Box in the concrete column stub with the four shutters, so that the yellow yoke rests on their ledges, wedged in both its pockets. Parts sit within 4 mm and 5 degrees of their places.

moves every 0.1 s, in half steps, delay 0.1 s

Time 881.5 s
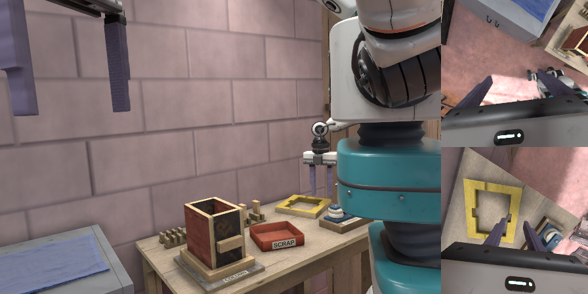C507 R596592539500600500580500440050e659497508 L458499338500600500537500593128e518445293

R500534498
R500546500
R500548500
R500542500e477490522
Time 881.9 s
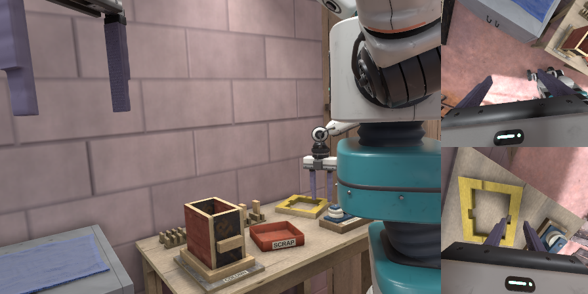C507 R596599538500600500580500440050e656497510 L458499338500600500537500593128e518445293

R500534500e477484522
R500518500
hold
R500500500
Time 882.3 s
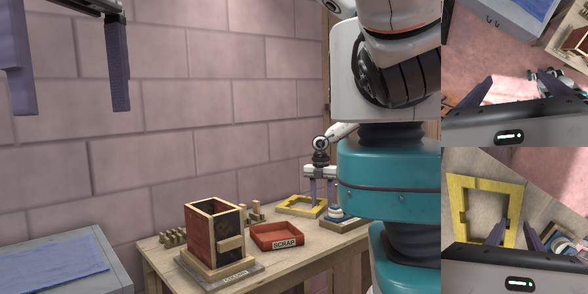C507 R596606538500600500580500440050e652495514 L458499338500600500537500593128e518445294

R500500500500500500460
R500500500500500500460
R500500500500500500460
R500500500500500500460
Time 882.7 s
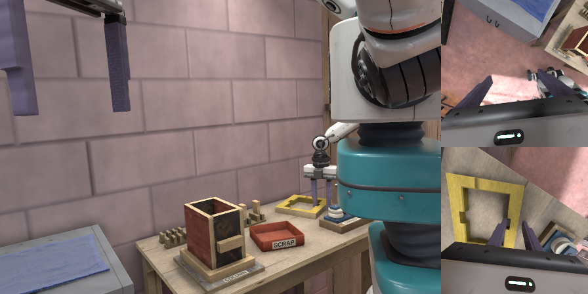C507 R596606538500600500580500440031e652495514 L458499338500600500537500593128e518445294

R500500500500500500479
hold
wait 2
R500488500
R500478500
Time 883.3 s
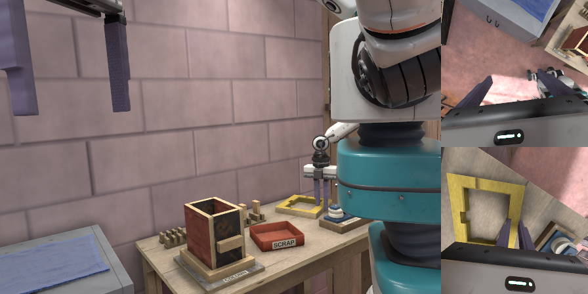C507 R596605538501600500580499440020e652495514 L458499338500600500537500593128e518445294

R496474501
R498476500
R500484502
R500494500
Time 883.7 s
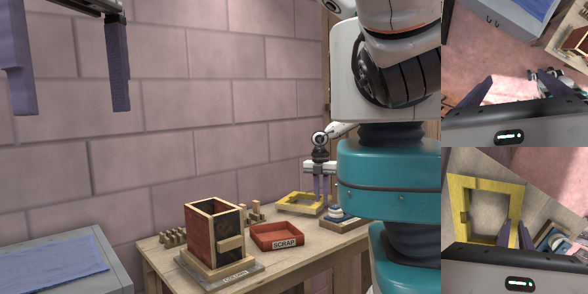C507 R596601539501600499580499440020e654494513 L458499338500600500537500593128e518445294

hold
hold
R503474503503500503500
R507450504
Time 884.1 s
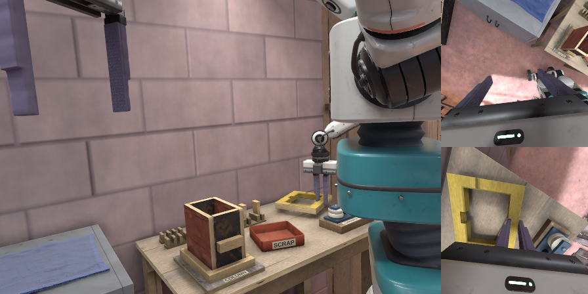C507 R596600538501600499580499440020e654494513 L458499338500600500537500593128e518445294

R504430501502496501500e526500473
R492422492500490502500e523502476
R469426475500486502500e510500489
R451436459502482501500e493498506
